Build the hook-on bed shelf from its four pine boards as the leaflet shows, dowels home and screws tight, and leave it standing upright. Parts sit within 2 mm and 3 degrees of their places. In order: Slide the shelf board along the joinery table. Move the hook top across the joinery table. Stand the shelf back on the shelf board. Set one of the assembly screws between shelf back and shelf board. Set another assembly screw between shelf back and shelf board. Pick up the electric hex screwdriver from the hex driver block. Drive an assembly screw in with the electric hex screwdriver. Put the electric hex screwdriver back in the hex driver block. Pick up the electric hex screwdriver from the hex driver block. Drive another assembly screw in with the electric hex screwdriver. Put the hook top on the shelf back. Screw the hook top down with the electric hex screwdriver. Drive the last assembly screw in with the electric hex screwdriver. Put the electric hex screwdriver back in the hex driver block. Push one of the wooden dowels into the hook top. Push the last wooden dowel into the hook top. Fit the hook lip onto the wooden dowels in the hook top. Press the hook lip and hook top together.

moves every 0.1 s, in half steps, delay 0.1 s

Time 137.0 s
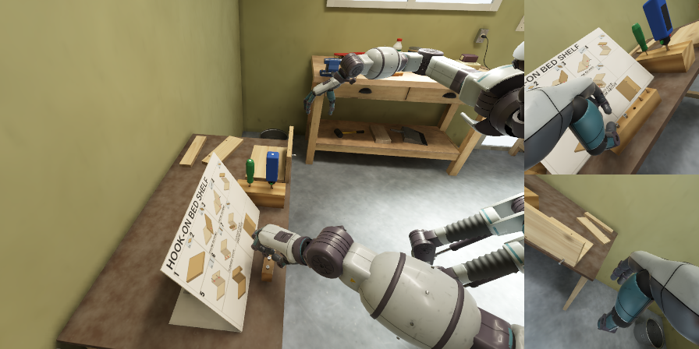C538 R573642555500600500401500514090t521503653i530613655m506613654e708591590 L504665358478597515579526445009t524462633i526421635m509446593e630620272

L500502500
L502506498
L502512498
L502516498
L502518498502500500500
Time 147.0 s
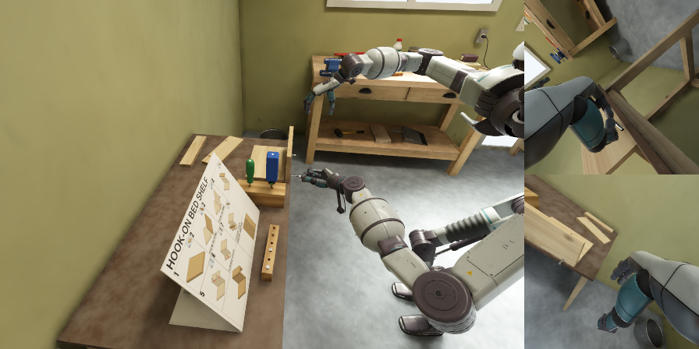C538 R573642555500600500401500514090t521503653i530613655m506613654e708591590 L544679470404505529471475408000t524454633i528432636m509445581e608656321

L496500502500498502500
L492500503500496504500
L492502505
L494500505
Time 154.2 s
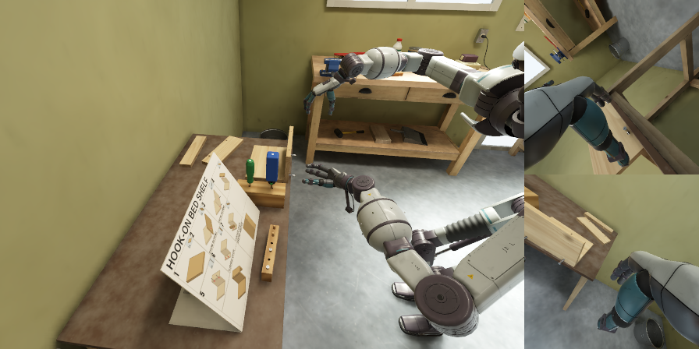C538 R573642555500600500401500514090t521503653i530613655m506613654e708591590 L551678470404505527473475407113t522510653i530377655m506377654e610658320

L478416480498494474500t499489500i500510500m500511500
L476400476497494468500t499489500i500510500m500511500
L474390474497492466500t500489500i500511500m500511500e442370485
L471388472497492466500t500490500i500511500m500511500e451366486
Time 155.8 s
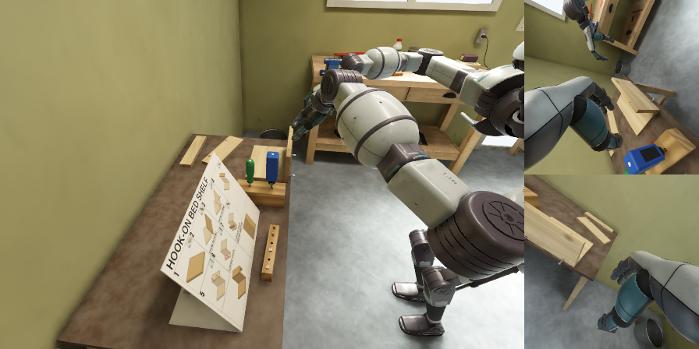C538 R573642555500600500401500514090t521503653i530613655m506613654e708591590 L530610446447585507477493403058t521481653i530403655m506403654e589586316

L465492469497490462500e490490525
L463496469497492464500
L463496471497492464500
L465502469497492462500
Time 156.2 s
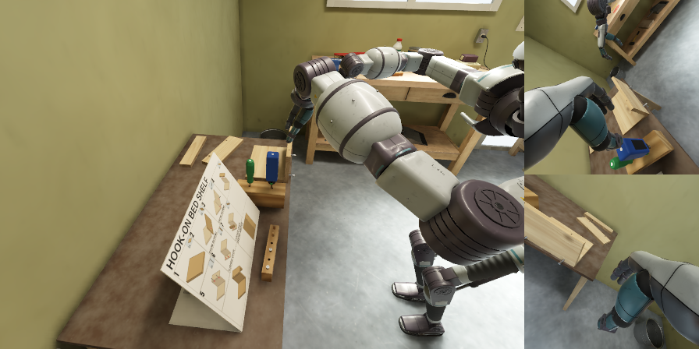C538 R573642555500600500401500514090t521503653i530613655m506613654e708590590 L524608439472596503482498402058t521481653i530403655m506403654e587584321

L461512471497492466500
L456530478496492472500
L459544486496494480500
L470546497e492512523
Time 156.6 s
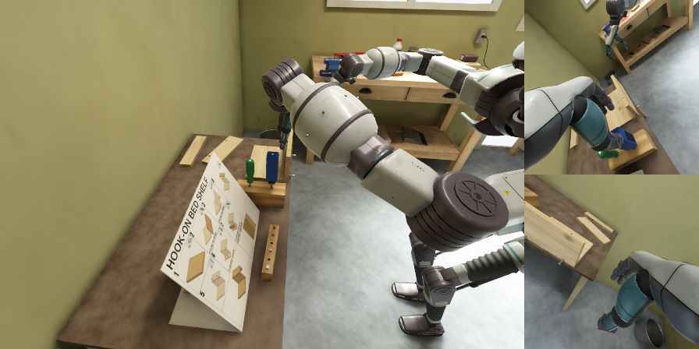C538 R573642555500600500401500514090t521503653i530613655m506613654e708591590 L517611433497600500487500401058t521481653i530403655m506403654e584586329

L480538502
L490524501
L494512501
hold
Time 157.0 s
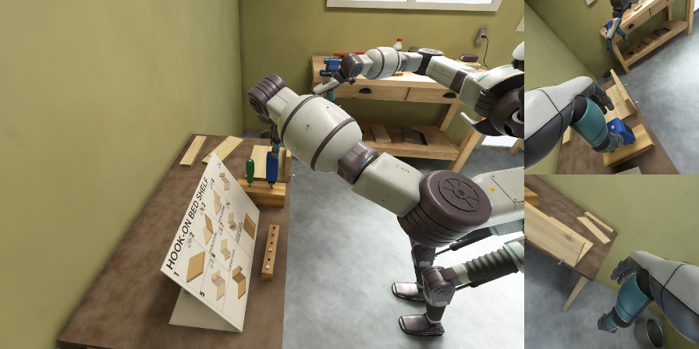C538 R573642555500600500401500514090t521503653i530613655m506613654e708591590 L512619433501600500488500401058t521481653i530403655m506403654e582589333

hold
hold
L498504500
L496508500
L494516501
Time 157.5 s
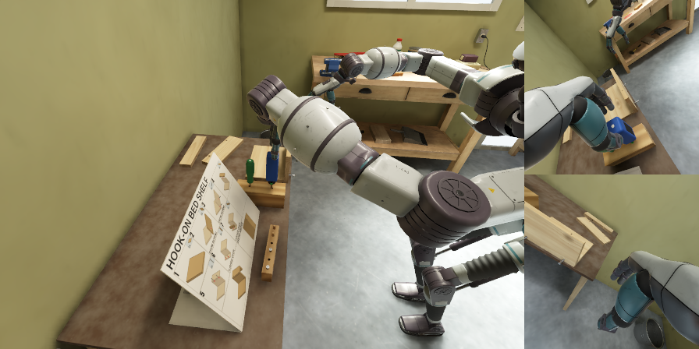C538 R573642555500600500401500514090t521503653i530613655m506613654e708591590 L511620433500600500488500401058t521481653i530403655m506403654e582589333

L492524501
L494534501
L496538500
L498542500
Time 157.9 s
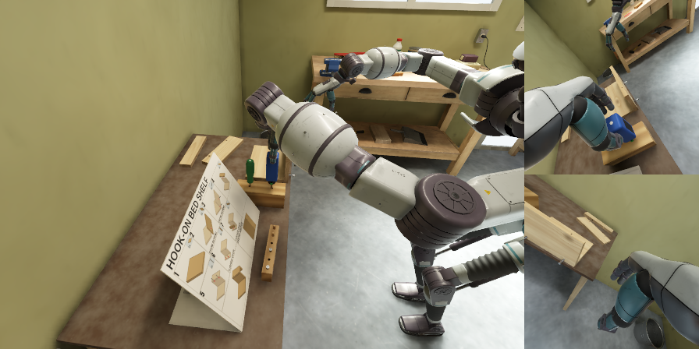C538 R573642555500600500401500514090t521503653i530613655m506613654e708591590 L510624433500600500488500401058t521481653i530403655m506403654e582591333

L500542500e502516496
L500542500e502516496
L500540500e502518496
L500540500500500498500e502516498
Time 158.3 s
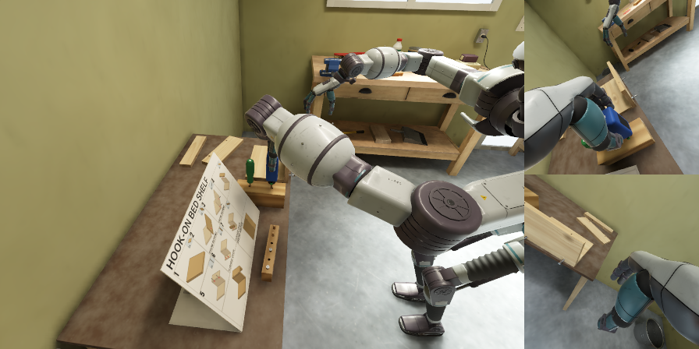C538 R573642555500600500401500514090t521503653i530613655m506613654e708591590 L510634433500600500488500401058t521481653i530403655m506403654e583597333

L500530500e502516500
L500520500e502512500
L500512500e502506498
hold
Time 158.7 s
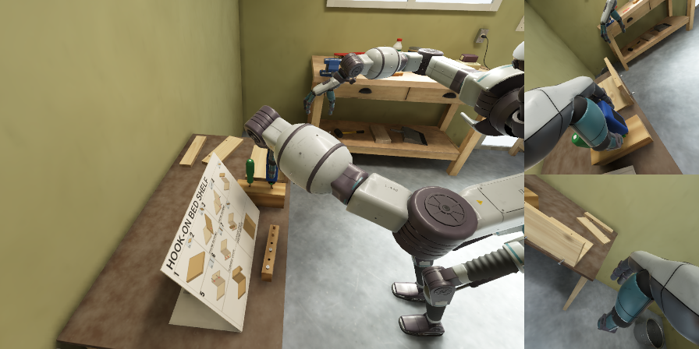C538 R573642555500600500401500514090t521503653i530613655m506613654e708591590 L510640433501600500488500401058t521481653i530403655m506403654e583599333

L500502500
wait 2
Lt500498500i500502500m500502500
Lt500495500i500505500m500505500
hold
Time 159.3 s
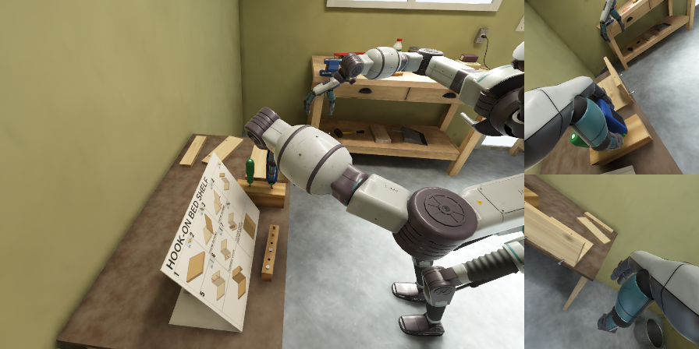C538 R573642555500600500401500514090t521503653i530613655m506613654e708591590 L510641433501600499488500401058t521481653i530403655m506403654e583599333

Lt500495500i500505500m500505500
Lt500496500i500505500m500505500
Lt500496500i500505500m500505500
Lt500496500i500505500m500505500
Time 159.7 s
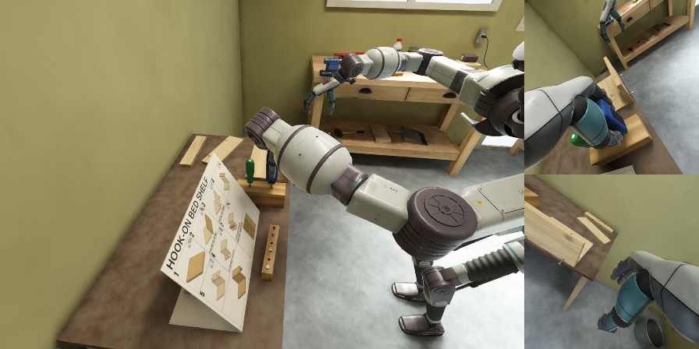C538 R573642555500600500401500514090t521503653i530613655m506613654e708591590 L510641433501600499488500401046t522475653i530409655m506409654e583599333

Lt500496500i500505500m500505500
Lt500500499i500505500m500505500
Lt500491498i500505499m500502499
Lt502473493i500515496m500507497
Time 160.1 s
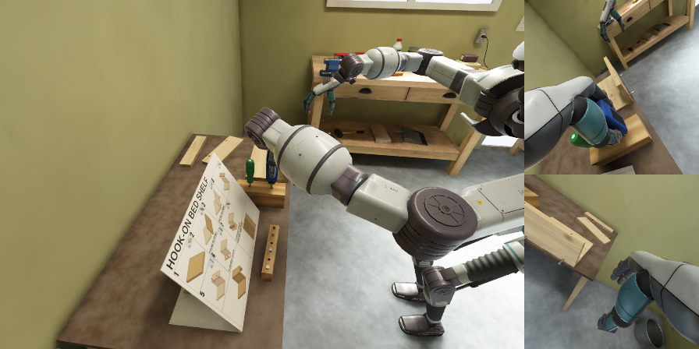C538 R573642555500600500401500514090t521503653i530613655m506613654e708591590 L510641433501600500488500401039t522475653i530415655m506415655e583599333

Lt504456485i500525491m501512495
Lt505454483i499528490m501514495
Lt505454482i499530489m501516494
hold
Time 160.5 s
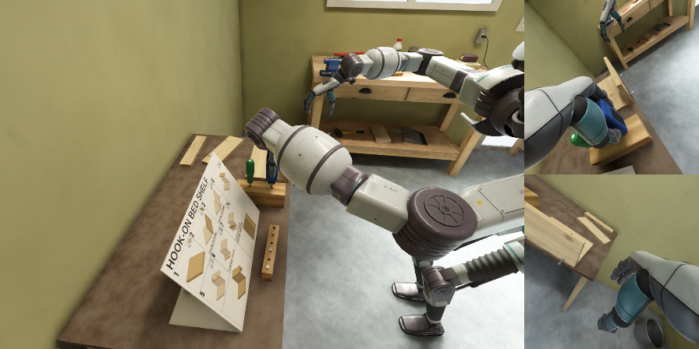C538 R573642555500600500401500514090t521503653i530613655m506613654e708591590 L510641433501600500488500401035t521471653i530415654m506414654e583599333

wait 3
Rt500498500i500502500m500502500
Rt500493500i500506501m500506501
Rt500488500i500513500m500512501
Rt500487499i500513499m500514500
Rt500490498i500509498m500511499
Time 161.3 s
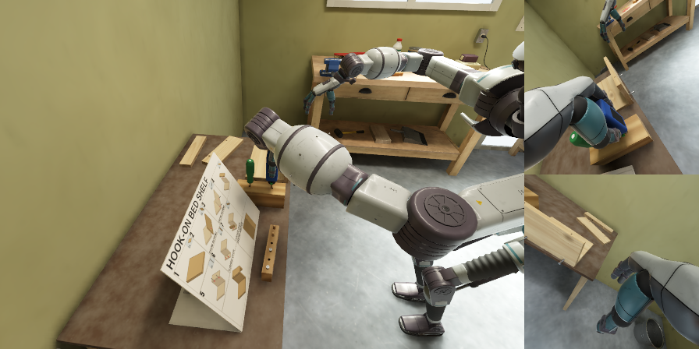C538 R573642555500600500401500514104t521496654i530621655m506619655e708591590 L510641433501600499488500401035t521470653i529415654m506414654e583599333

hold
hold
Rm500501500
Rt500506501i500498500m500498500 L500498500
R493494495t500509501i500495501m500494500 L500492500
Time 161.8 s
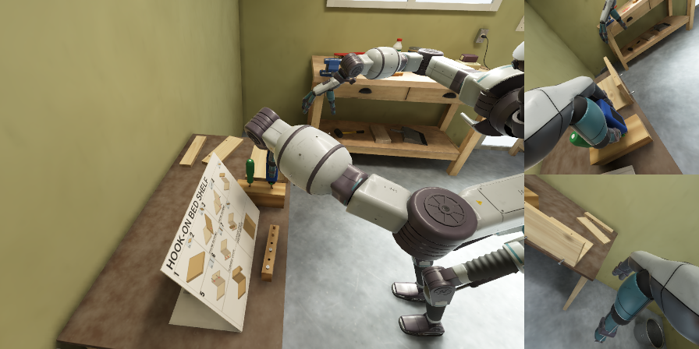C538 R573642555500600500401500514119t521486652i530630653m506630654e708591590 L510641433501600499488500401035t521470653i529415654m506414654e583599333

R485488485500500498500t500512501i500492501m500491500 L500484500
R469478471t500506500i500491500m500489500 L500470500
R456468460500500496500t500506500i500490500m500489500e437492496 L500456500
R443458447500500496500t500505500i500495500m500495500 L500442500
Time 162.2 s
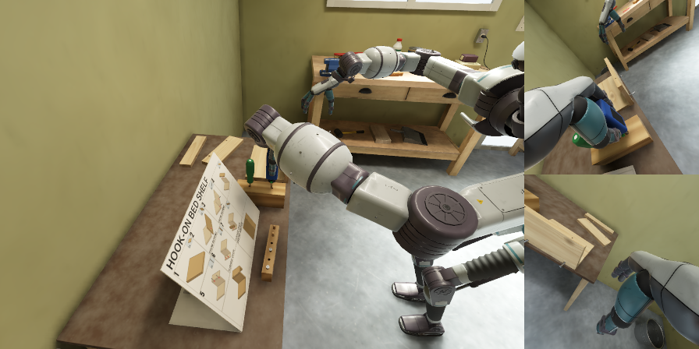C538 R570639552501600500401501514102t521498653i530621655m506621654e703591590 L510638433501600499488500401035t521470653i529415654m506414654e583598333

R434452438500500496500i500496500m500496500 L502436498
R432452434500500496500t500507500i500495500 L504434500
R430452434500500496500t500501500i500498500 L510434499500500502500e501468494
R430458432499500494500e399482469 L536442493503498510500e514470453
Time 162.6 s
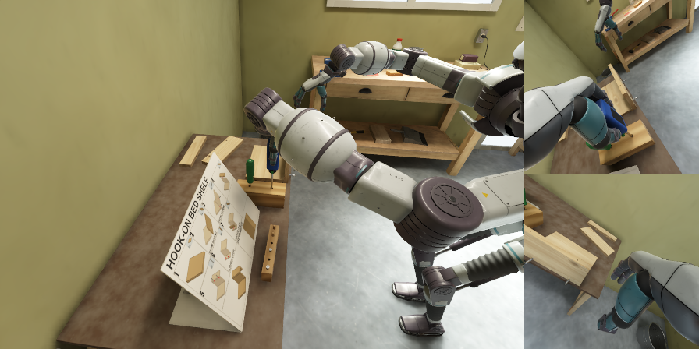C538 R555629538505600499401505514088t521505653i530613654m506614654e678589586 L510624433501600500488500401035t521470653i529415654m506414654e582590333

R430462430 L559456487506496520500
R427470426500500496500 L570476480511494529500
R425482424500500496500 L572496480513494535500
R423498427500500496500e401490447 L571510482513494535500
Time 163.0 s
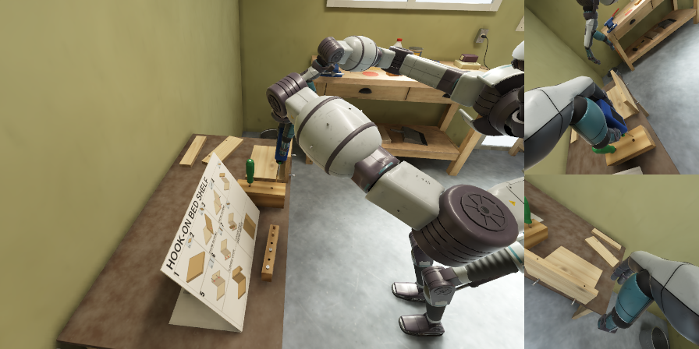C538 R542622525508600498401508514089t521503653i530613655m506613654e662586579 L520616431488599503491501400035t521470653i529415654m506414654e587589319

R423512428500500496500e407494444 L569512484513496535500
R426524430500500496500e415500443 L571514486513496537500
R428534432500500496500e416506439 L573516487511494537500
R430542434500500496500e426510440 L574520493513494535500
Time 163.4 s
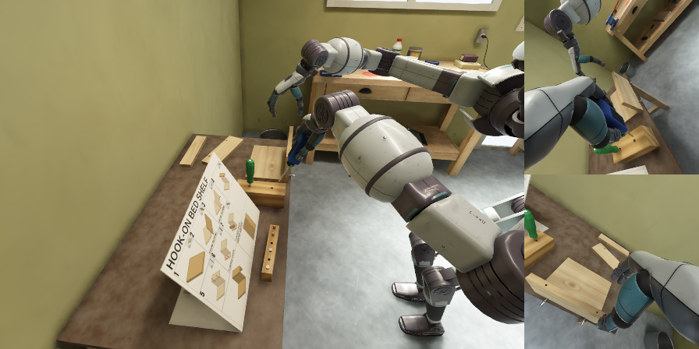C538 R526624509513599497402513514089t521503653i530613655m506613654e642586567 L533619428461592510494508401035t521470653i529415654m506414654e598593299

R434554438 L572530502513496535500
R434562440500498498500 L573540510511496535500
R437566441500498498500 L574548518511496535500
R439562443500500498500 L573554526511496535500
